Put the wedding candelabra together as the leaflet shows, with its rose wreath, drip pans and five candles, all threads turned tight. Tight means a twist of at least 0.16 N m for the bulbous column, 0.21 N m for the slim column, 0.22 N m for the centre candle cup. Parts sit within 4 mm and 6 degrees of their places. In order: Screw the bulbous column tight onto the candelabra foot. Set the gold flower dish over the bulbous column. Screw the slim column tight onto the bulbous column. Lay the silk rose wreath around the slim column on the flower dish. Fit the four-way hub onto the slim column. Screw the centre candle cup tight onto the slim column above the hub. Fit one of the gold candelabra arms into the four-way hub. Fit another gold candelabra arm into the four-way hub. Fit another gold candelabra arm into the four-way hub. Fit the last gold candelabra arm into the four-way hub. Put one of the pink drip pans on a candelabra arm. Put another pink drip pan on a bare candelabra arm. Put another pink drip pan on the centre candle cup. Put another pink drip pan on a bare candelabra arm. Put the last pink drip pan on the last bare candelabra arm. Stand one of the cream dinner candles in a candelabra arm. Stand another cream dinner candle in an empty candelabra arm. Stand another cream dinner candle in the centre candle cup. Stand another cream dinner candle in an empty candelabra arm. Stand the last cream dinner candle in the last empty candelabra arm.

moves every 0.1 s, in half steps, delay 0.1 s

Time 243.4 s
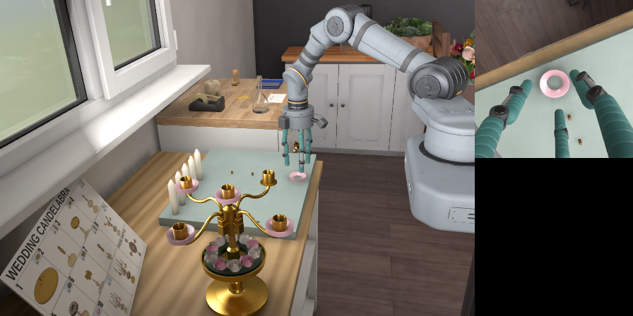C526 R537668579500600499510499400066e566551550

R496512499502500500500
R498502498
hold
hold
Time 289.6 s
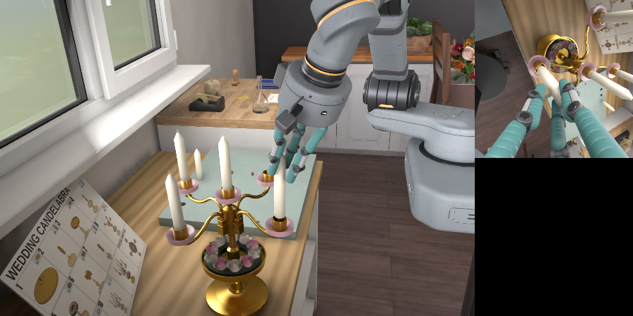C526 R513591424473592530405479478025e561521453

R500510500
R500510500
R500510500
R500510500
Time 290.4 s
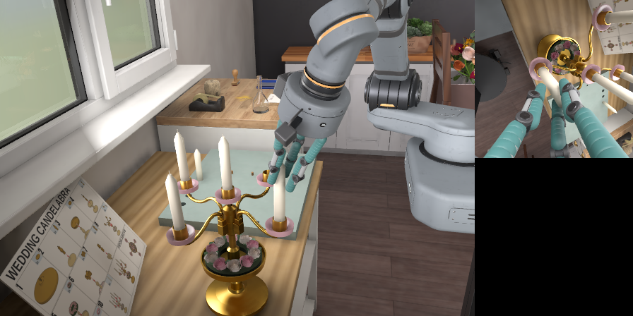C526 R513596424473592530405479478025e561523453

R500510502
R500510500
R500508500
hold
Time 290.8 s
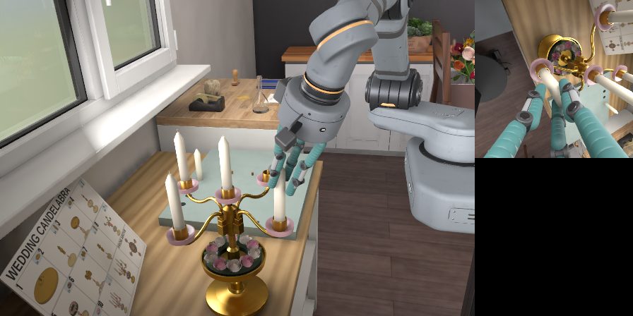C526 R513598424473592530405479478025e561523453

hold
hold
R500500500500500500515
hold
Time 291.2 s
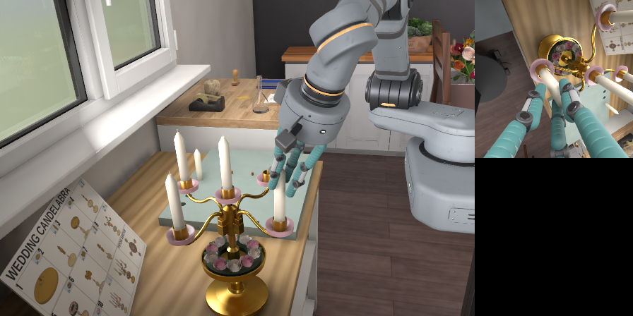C526 R513599424473592530405479478025e561523453

hold
hold
hold
hold
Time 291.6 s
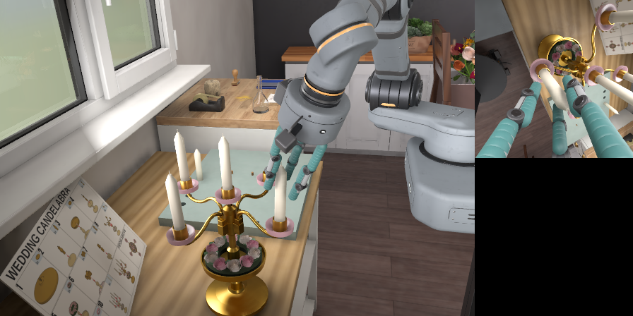C526 R513599424473592530405479478040e561523453

R500488500
R500466500
R498438500
R498416502
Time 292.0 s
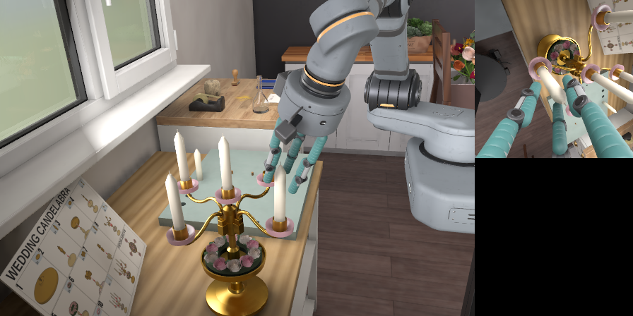C526 R513593424473592530405479478040e561522453

R490426526
R474460567502498502500
R463498601502496502500
R461528611
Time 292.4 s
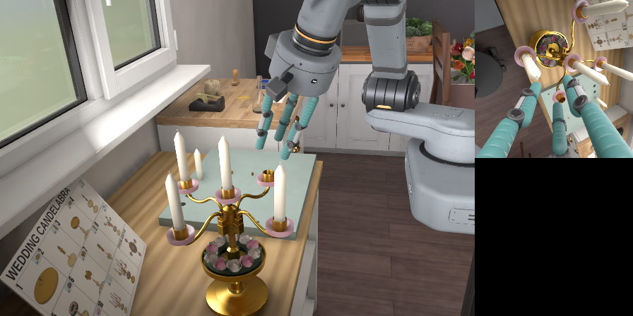C526 R509581433472591529405478476040e562517459

R463542609500496500500e520504566
R462546605
R462544605500496502500
R460546606500496502500
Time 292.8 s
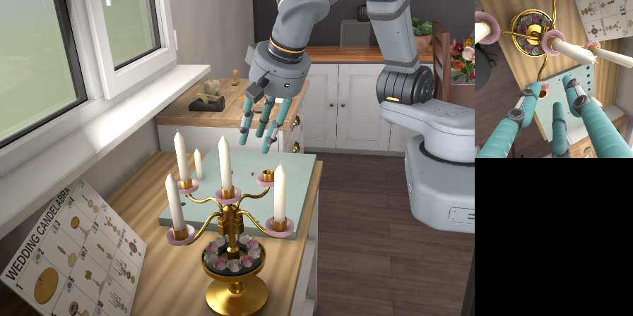C526 R501590458471591529406479474040e565517473

R460546608500496502500
R460546608500496502500
R460544608500496502500
R460544608500496502500
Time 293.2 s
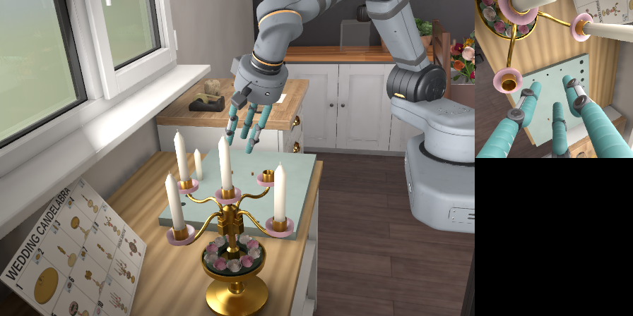C526 R492601481470591529407478471040e566518483

R460546608500496502500
R458546608500496502500
R458546608502496502500
R458546606503496504500
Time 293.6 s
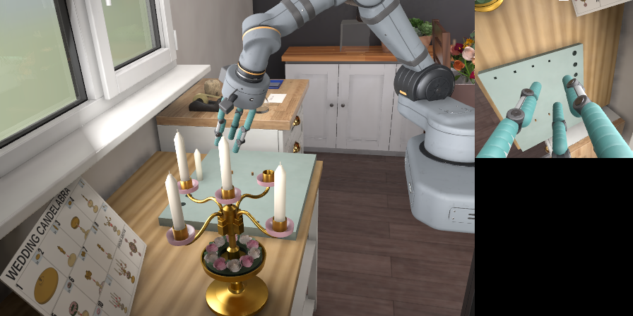C526 R484611505469591529408478468040e561522492

R458546608501496504500
R458544608501496504500
R458544608503496504500
R458546606502496502500
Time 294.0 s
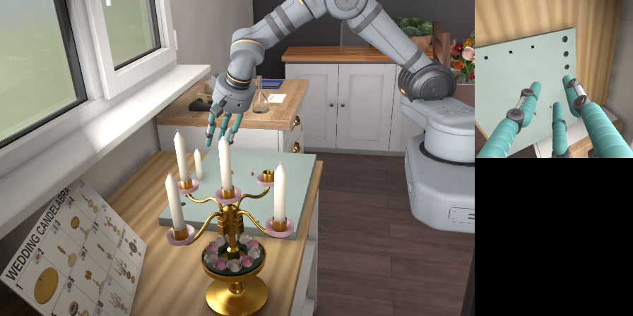C526 R475621529467590529409478465040e554529503

R456546606502494502500
R456544608e465558558
R456544608503496504500e465562558
R458546608503496504500
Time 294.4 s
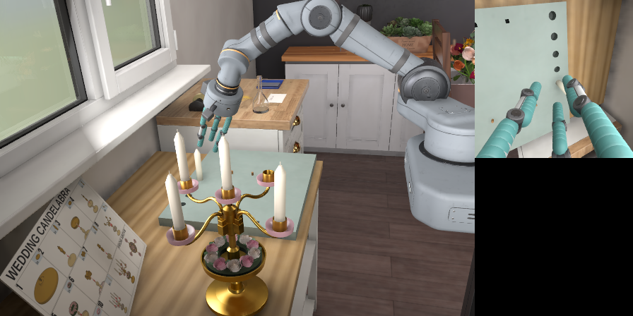C526 R466631552466590529410478462040e544539515

R456546606503496504500
R454546606503496504500
R461548597503496504500
R468552578
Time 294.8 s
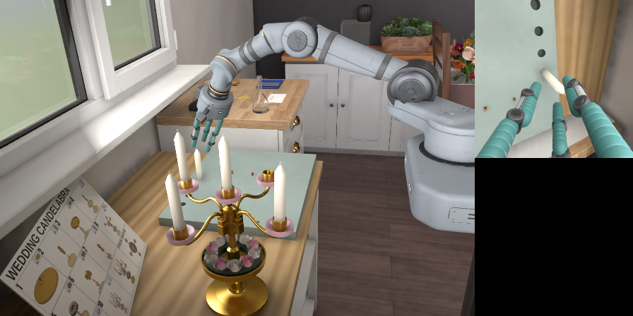C526 R458641576465589528411478460040e535554528

R477550548503498504500
R487544518
R494530503
hold
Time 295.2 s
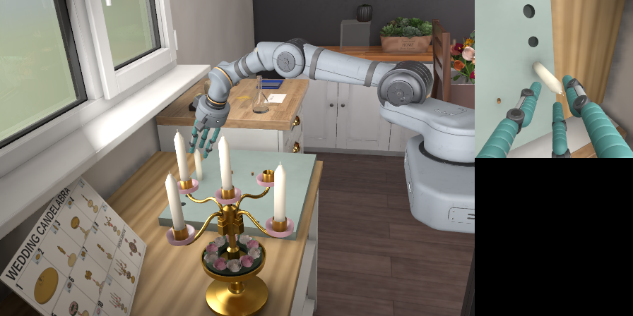C526 R455652585464589528412477459040e530568534

hold
R498500498
hold
R500510498
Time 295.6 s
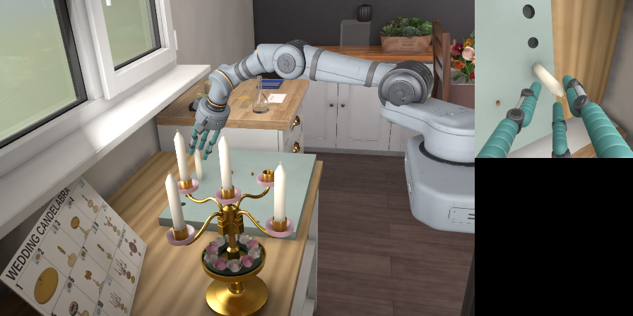C526 R454653585463588529412477458040e530569534

R498524498
R498532498
R498530498
R500520500
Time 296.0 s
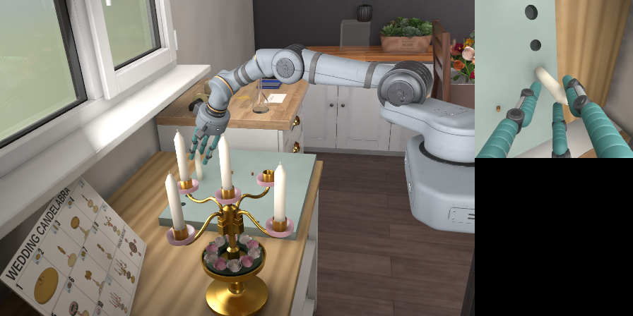C526 R454658584463588529412477458040e529572534

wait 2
R500500500
hold
R500502500500500500477
hold
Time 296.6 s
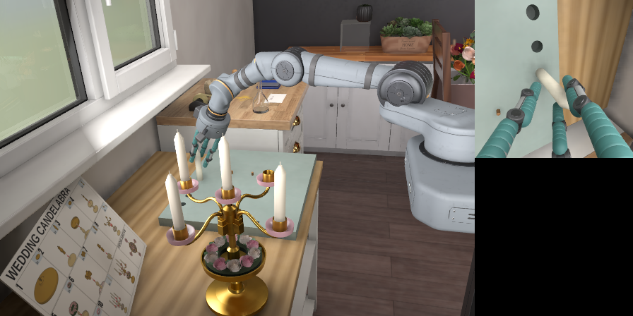C526 R454660584463588529412477458040e529574534

hold
hold
hold
hold
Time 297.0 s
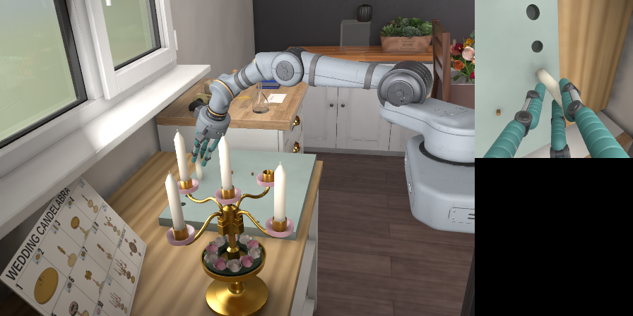C526 R454660584463588529412477458026e529574534

hold
hold
R500488500
R500468500
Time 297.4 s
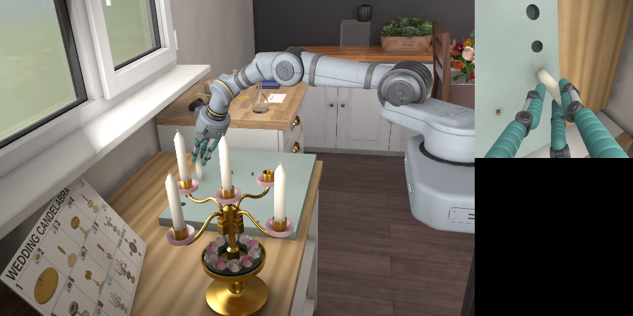C526 R454660584463588529412477458025e529574534

R505450491500498500500
R513446478500494498500
R523446456497488496500e532438487
R536446432497480496500e548426480
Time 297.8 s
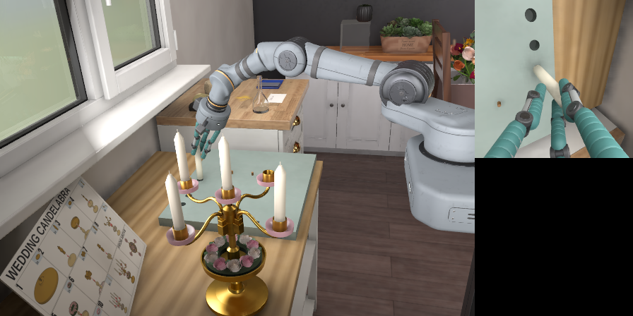C526 R455651582462588528413477456025e531566533

R547444416497476496500e555424475
R552442409495474495500e558422471
R550444407495474495500
R548446407495474495500
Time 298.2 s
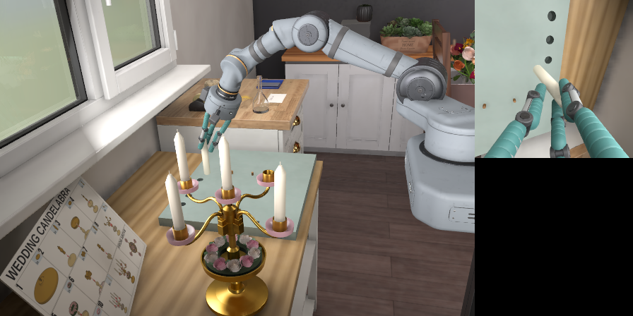C526 R464638566460589521421478443025e543549528

R550444407495474495500
R550442409495474497500
R550442409495474497500
R550444407495474497500
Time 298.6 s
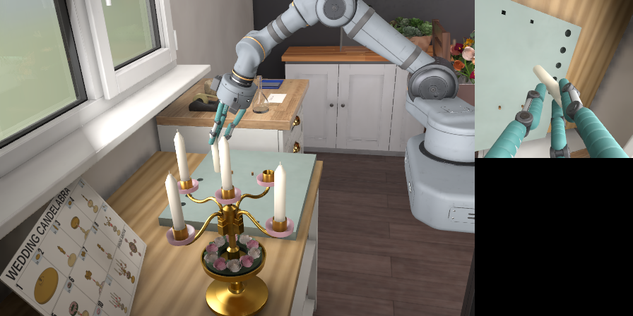C526 R475626546458590512433479429025e556534520

R548444407496474499500
R548444407498474500500
R550442407498472500500
R550442409496472501500
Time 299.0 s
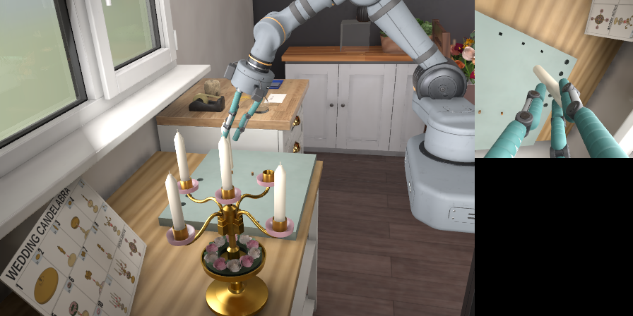C526 R485613525457590503448478418025e570522511

R548442407496474501500
R548442407498474500500
R548442407498474502500
R548442407496474503500
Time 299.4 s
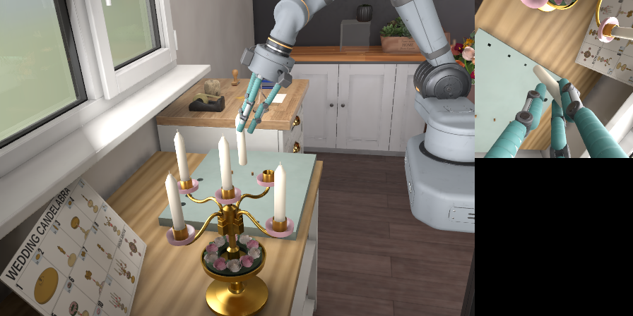C526 R496601506455589494465476409025e584514505

R548442409496474503500
R548444409499474504500
R542460418499476504500
R532486436498482502500
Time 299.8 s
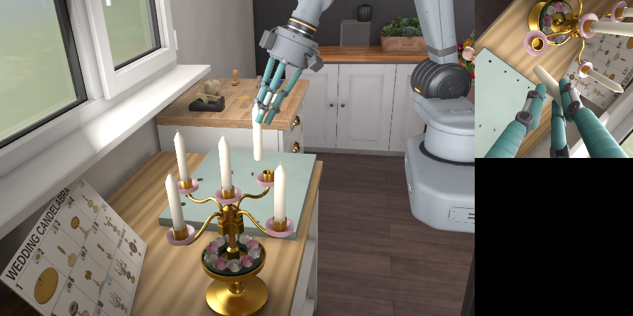C526 R507588486454587485484475405025e598510501

R518510461498488500500
R505524483498494500500
R499524496
hold
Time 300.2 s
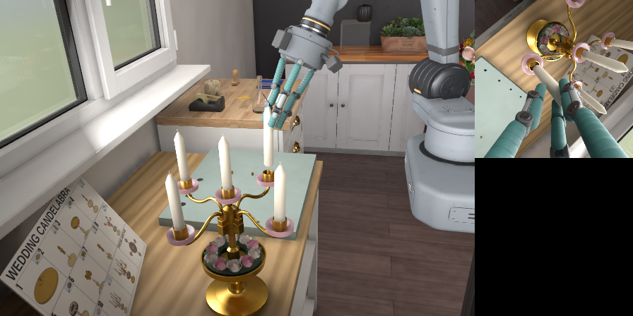C526 R511589477454587480493474404025e601509501

hold
hold
R500500500
R500502500
R498506500
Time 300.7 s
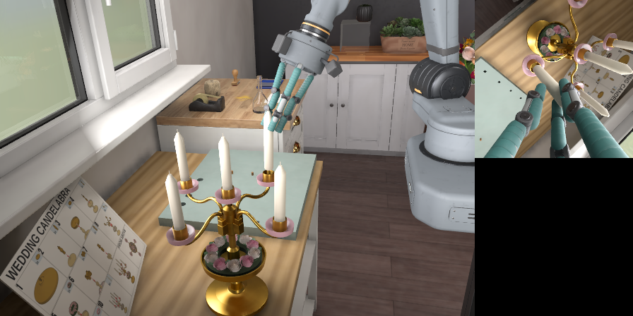C526 R511590477454587480493474404025e601509501

R498510500
R500510500
R500510500502500500500
R500510500
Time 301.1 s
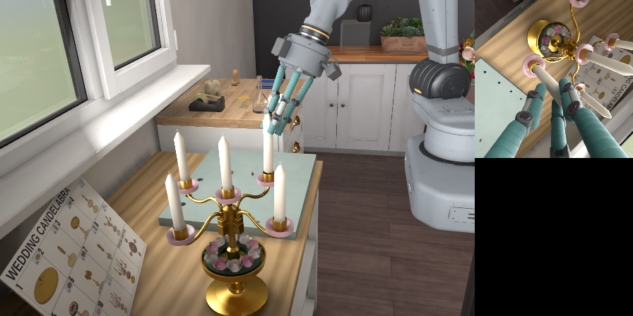C526 R511592477454587480493474404025e600509500

R500510500
R500508500
R500508500
R500510500
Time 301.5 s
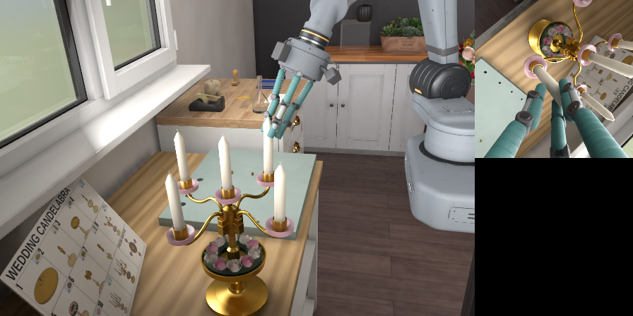C526 R511594477455587481493475403025e599509500

R500510500e499506494
R500510500
R502508500
R500510500
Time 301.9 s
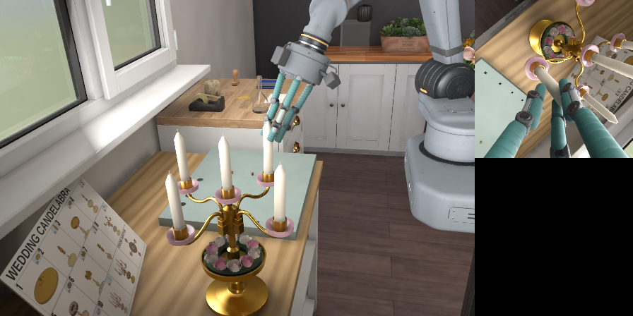C526 R511596477455587481493475403025e599510499

R498510500
R500510500
R500506500
hold
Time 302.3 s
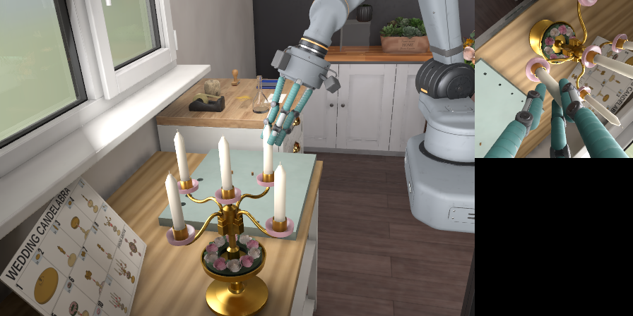C526 R511598477454587481493475403025e598510499

hold
R500502500500500500540
R500502500500500500540
R502500500500500500540
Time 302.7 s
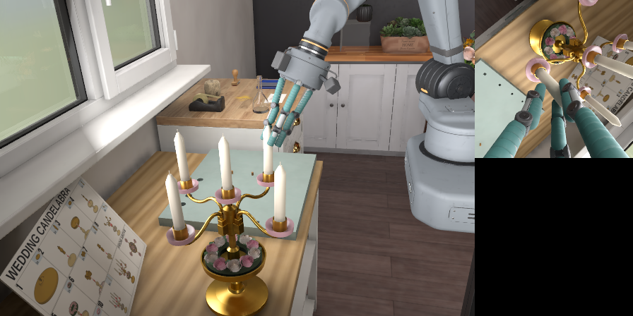C526 R511599477454587481493475403028e598510499

R500500500500500500540
R500500500500500500540
R500500500500500500532
hold
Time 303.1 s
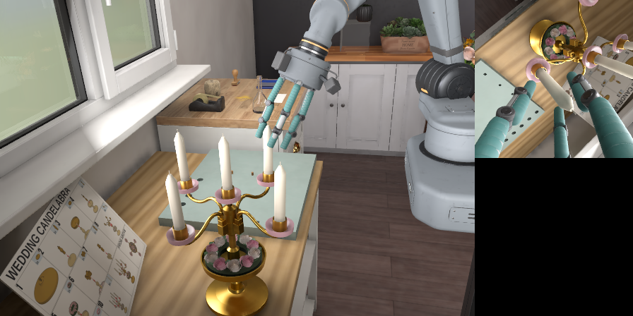C526 R511599476454587481493475403061e598510499

hold
hold
hold
R500490500
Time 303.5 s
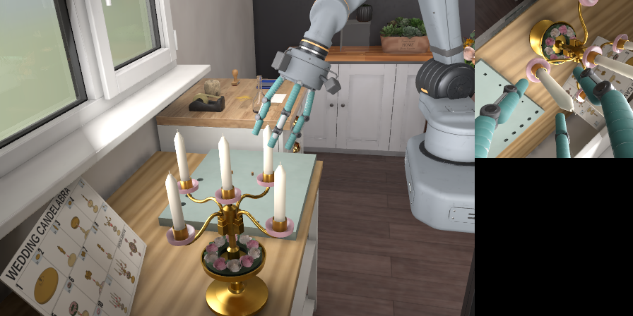C526 R511599476454587481493475403079e598510499

R502472502
R512460510
R530456524
R546454535
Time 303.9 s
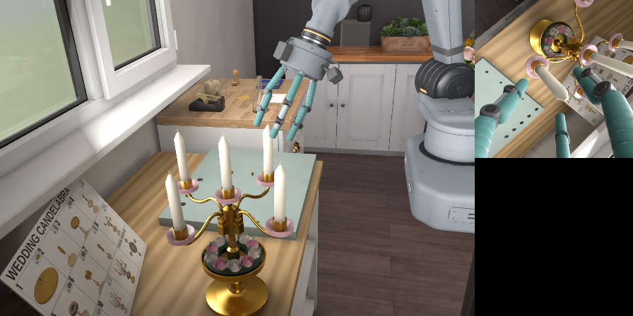C526 R513593478454587481493475403079e601510500

R560452545
R562454545
R555462540
R541472532500500498500
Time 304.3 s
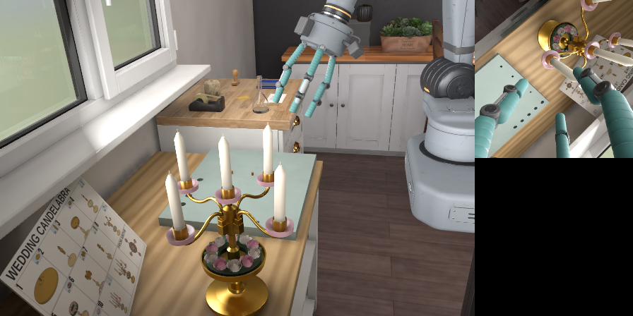C526 R526582487454586481493475403079e616508502

R528480522
R516488512
hold
R500500502
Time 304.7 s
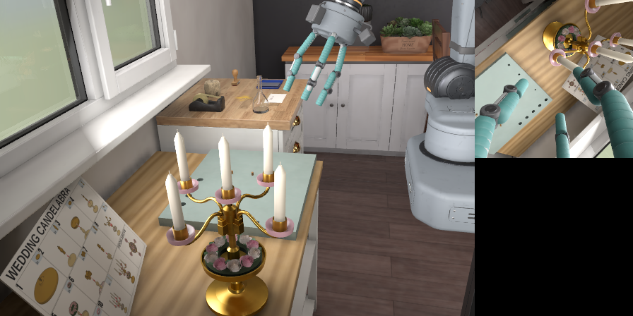C526 R531578491454587480493475404079e623508501

hold
hold
hold
hold
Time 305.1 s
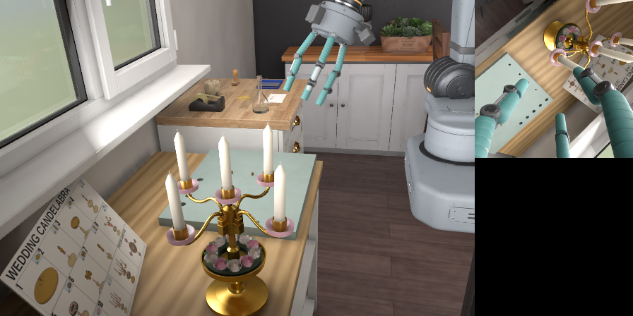C526 R531578491454587481493475403079e623508501

hold
hold
hold
hold
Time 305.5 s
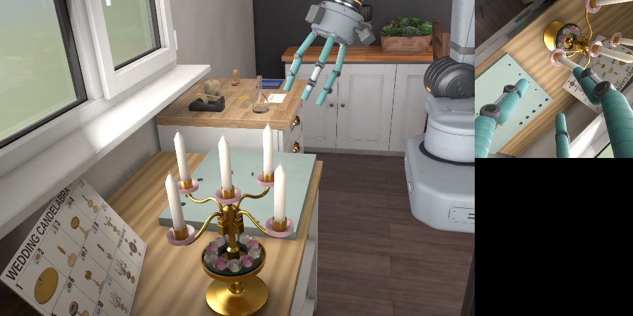C526 R531578491454587481493475403079e623508501

hold
hold
hold
hold
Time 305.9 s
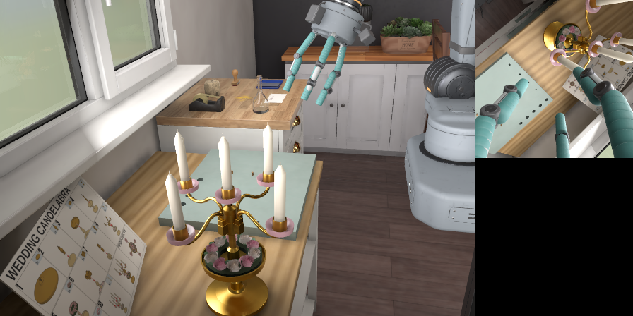C526 R531578491454587481493475403079e623508501

done
